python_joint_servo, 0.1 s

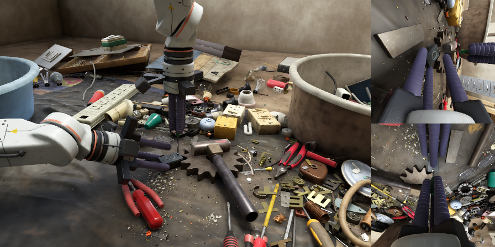R joints 110 -7 10 61 6 -57 22, 731 -103 106, 0 0 -100, -17 99 0, 11. L joints 32 22 119 86 -164 -30 -49, 697 -77 32, 70 -56 -44, 35 -27 90, 40. Torso joints 31. Camera 186 -320 388, 85 31 -42, 35 -94 2
right.servo_j([1.917, -0.125, 0.179, 1.068, 0.100, -0.994, 0.383])
right.gripper.move(0.011)
left.servo_j([0.556, 0.376, 2.078, 1.499, -2.862, -0.516, -0.862])
left.gripper.move(0.040)
torso.move(0.031)

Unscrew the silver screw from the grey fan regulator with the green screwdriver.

right.servo_j([1.924, -0.177, 0.098, 1.068, 0.219, -0.989, 0.733])
right.gripper.move(0.010)
left.servo_j([0.555, 0.371, 2.077, 1.488, -2.866, -0.515, -0.863])
left.gripper.move(0.028)
